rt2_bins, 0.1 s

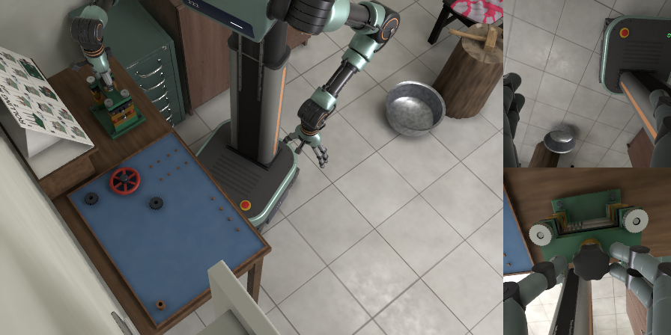R 303 -318 1008, 0 0 -100, -43 -90 0, 43, tips 0 -30 145, 12 31 147, -12 30 147. L 92 310 835, 0 0 -100, 0 -100 0, 126, tips 0 75 145, 12 -74 147, -12 -74 147. Base. Camera 964 606 2446, -40 -23 -89, -53 85 2

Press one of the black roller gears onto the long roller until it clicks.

0 128 128 129 128 128 128 163 128 128 129 128 128 128 128 127 128 128 128 128 128 128 128 0 128 128 128 128 128 128 128 128 128 128 128 128
